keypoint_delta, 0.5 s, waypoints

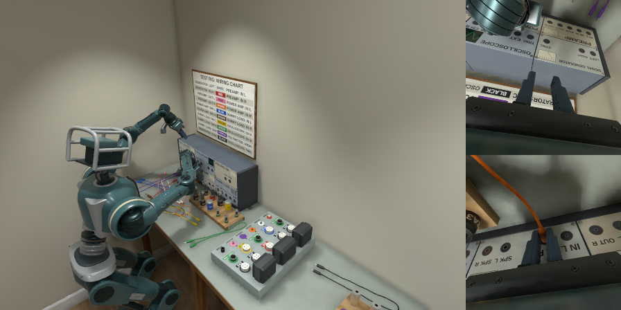R -227 915 1522, 30 92 24, -64 1 77, 11. L -308 643 1571, 40 86 31, -64 2 77, 28. Base. Camera 1779, -1 44 90, 100 2 0

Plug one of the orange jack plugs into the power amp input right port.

R509502507497498511510498495 L501501502500500499500500499 B500500500
